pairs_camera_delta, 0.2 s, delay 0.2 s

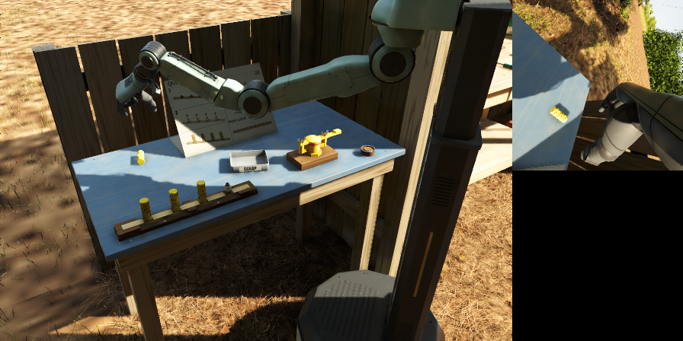R -416 -212 1457, 8 45 89, -98 17 0, 55, tips 19 7 149, 20 109 150, 7 52 90, -13 49 80. Base. Camera 1641, -2 -85 -53

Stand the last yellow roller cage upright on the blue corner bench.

position x=-10 y=+87 z=+38 rotation rx=+6.6 ry=-7.4 rz=+1.2 grip=-20 thumb thumb_x=+0 thumb_y=+15 thumb_z=+0 index index_x=+0 index_y=-13 index_z=+0 middle middle_x=+0 middle_y=+0 middle_z=+0 ring ring_x=+0 ring_y=+0 ring_z=+0 | base forward=+0 left=+0 turn_left=+0.0
